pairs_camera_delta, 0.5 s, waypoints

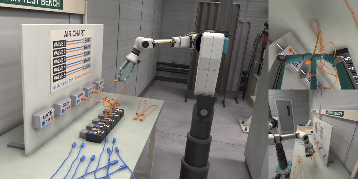R -98 -68 1774, -50 86 12, 31 30 -90, 1, tips 0 -10 200, 1 2 200, -6 4 198. Base. Camera 607, 7 -96 -26

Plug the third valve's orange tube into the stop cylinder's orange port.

position x=-10 y=+33 z=+27 rotation rx=-2.5 ry=+22.4 rz=+11.4 grip=-1 thumb thumb_x=+0 thumb_y=+8 thumb_z=-2 index index_x=-11 index_y=-8 index_z=-5 middle middle_x=+3 middle_y=-3 middle_z=-1 | base forward=+0 left=+0 turn_left=+0.0
